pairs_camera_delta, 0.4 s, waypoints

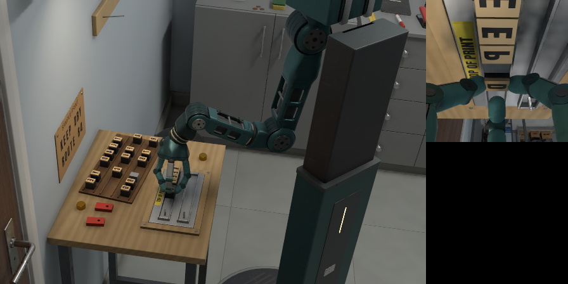R -128 140 1835, -11 98 17, 83 18 -53, 19, tips 0 -21 152, 19 11 152, -9 5 148. Base. Camera 1239, 7 -81 -58

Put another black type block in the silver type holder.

position x=-1 y=+1 z=+2 grip=+6 thumb thumb_x=+0 thumb_y=-3 thumb_z=+0 index index_x=+3 index_y=+1 index_z=+0 middle middle_x=-3 middle_y=+2 middle_z=+0 | base forward=+0 left=+0 turn_left=+0.0
